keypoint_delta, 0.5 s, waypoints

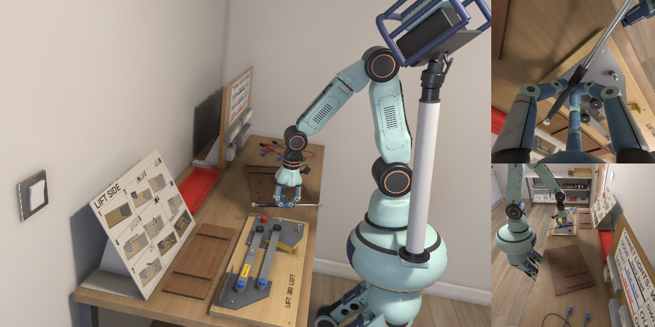R 200 692 1352, -3 100 5, 15 5 -99, 9, tips 0 -17 146, 7 7 143, -6 7 143. Base. Camera 784, 3 38 93, 100 -9 0

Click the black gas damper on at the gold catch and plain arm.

R476503383488500486502500510t500512495i492492494m507492494 B500500500
